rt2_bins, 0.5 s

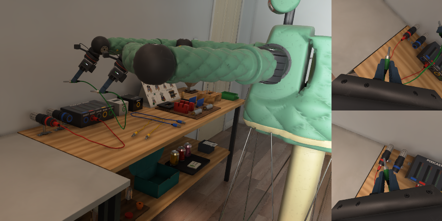R 942 363 286, 47 32 -82, 57 -82 0, 13. L 717 428 286, 48 30 -82, 53 -85 0, 13. Camera -132 1513 607, 43 -86 -28, -88 -46 9

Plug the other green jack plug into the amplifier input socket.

0 118 73 129 132 125 106 255 143 81 128 129 127 108 254
